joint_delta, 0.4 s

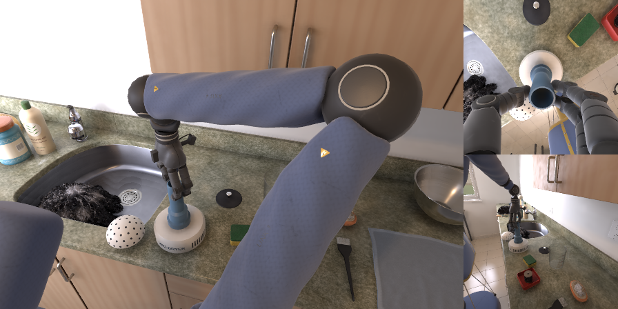R joints 149 25 -116 122 -63 46 -44, 546 -44 1131, -1 0 -100, -63 -77 1, 34, tips 0 -29 176, 15 28 178, -15 27 178. Torso joints 527. Camera -21 -344 1748, 77 17 -62, 24 -97 2

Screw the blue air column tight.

R478509528496466496933485t500516495i500486496m500488497
